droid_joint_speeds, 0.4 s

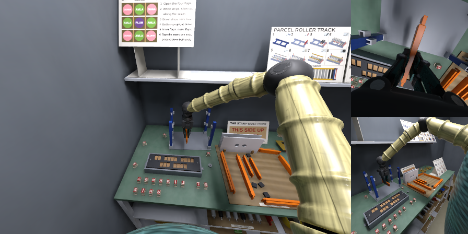R joints 116 12 41 89 124 53 49, 798 -10 175, -1 -1 -100, 7 -100 0, 11. Torso joints 790. Base. Camera 138 9 805, 81 8 -58, 10 -100 0

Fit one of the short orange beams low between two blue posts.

[-0.25, -0.34, 0.20, -0.74, 0.15, 0.34, -0.20, 1.00, 0.000, 0.000, 0.000, 0.000]
